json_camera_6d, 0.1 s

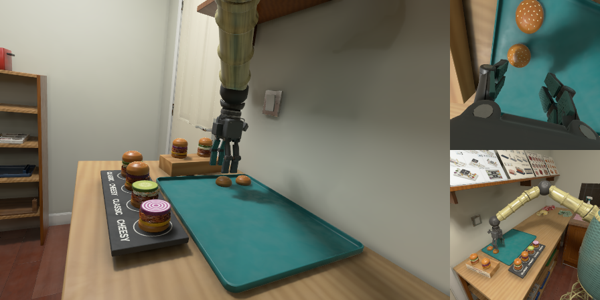R -6 46 765, -15 97 20, 48 24 -84, 71. Base. Camera 285, 14 -97 -21
{"arm": {"position": [-0.006, 0.046, 0.765], "rotation": [0.865, 0.031, 0.500, 0.479, 0.243, -0.844], "gripper": 0.071}, "base": [0.000, 0.000, 0.000]}

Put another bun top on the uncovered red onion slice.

{"arm": {"position": [0.003, 0.055, 0.794], "rotation": [0.867, 0.019, 0.497, 0.478, 0.246, -0.843], "gripper": 0.071}, "base": [0.000, 0.000, 0.000]}
